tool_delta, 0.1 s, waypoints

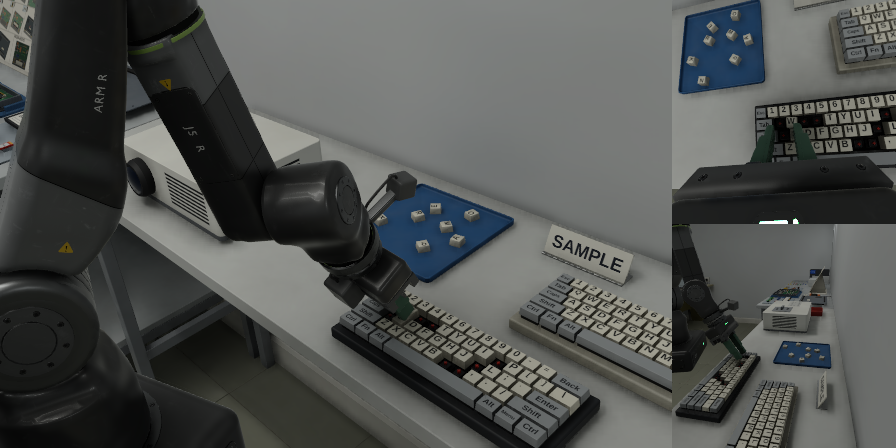R 15 522 667, 31 87 39, 67 9 -74, 26. Camera 573, -5 52 85, 99 10 0

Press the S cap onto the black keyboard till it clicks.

R495500508499499500501
